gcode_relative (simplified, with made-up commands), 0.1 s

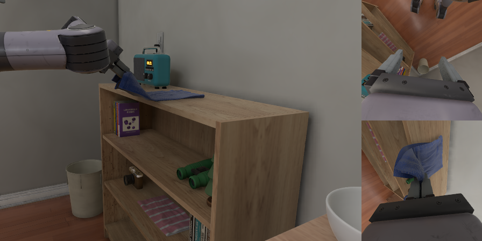R 421 -490 975, 54 -54 -65, 46 -45 76, 8. L 338 -44 1206, 0 0 -100, 0 100 0, 94. Camera -438 -872 1037, 95 23 -21, 24 -97 3

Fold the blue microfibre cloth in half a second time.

T1 G91 G1 X15.0 Y-15.6 Z10.1 A1.8 B1.9 C0.0 S7.8
